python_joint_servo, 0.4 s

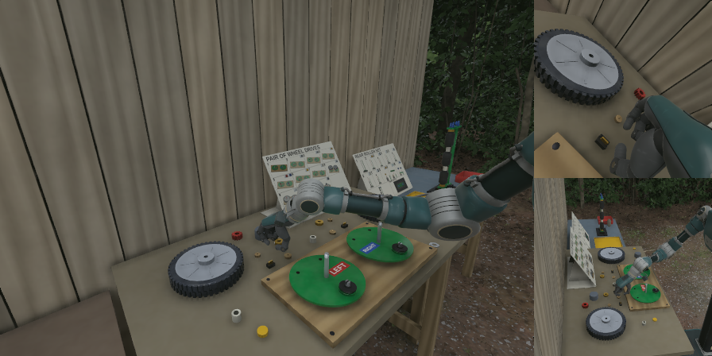R joints 35 11 -47 82 10 -64 34, 617 41 65, 8 1 -100, 97 24 8, 12, tips 17 28 106, 18 66 108, 6 43 74, -10 40 67, -22 39 60. Torso joints 780. Base. Camera 75 439 501, 77 -56 -31, -60 -80 -5
arm.servo_j([0.617, 0.188, -0.820, 1.435, 0.175, -1.120, 0.586])
arm.gripper.move(0.012)
arm.move_thumb(0.017, 0.028, 0.106)
arm.move_index(0.018, 0.066, 0.108)
arm.move_middle(0.006, 0.043, 0.074)
arm.move_ring(-0.010, 0.040, 0.067)
arm.move_little(-0.022, 0.039, 0.060)
torso.move(0.780)
base.move(0.000, 0.000, 0.000)

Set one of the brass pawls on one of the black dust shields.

arm.servo_j([0.603, 0.152, -0.820, 1.339, 0.108, -1.045, 0.633])
arm.move_index(0.017, 0.066, 0.108)
arm.move_little(-0.021, 0.039, 0.060)
